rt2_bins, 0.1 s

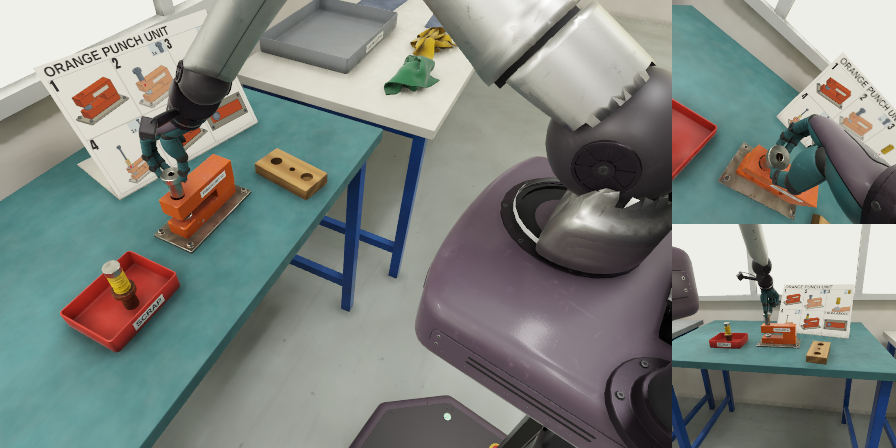R 691 81 156, -1 2 -100, 98 20 -1, 31, tips 15 22 124, 24 69 126, 6 68 125, -10 43 56, -22 42 51. Camera 68 396 683, 41 -55 -72, -79 -62 2

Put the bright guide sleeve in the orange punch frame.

0 128 128 125 128 128 128 212 128 128 128 128 128 128 128 128 128 128 128 128 128 128 128
